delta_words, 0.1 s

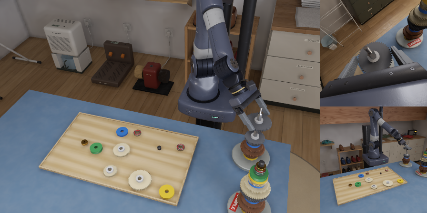R 309 795 766, 51 70 -50, -70 0 -71, 92. Base. Camera 1017, -4 68 73, 100 6 0

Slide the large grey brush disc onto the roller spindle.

R down 47 tipaway 0 close 10 B500500500
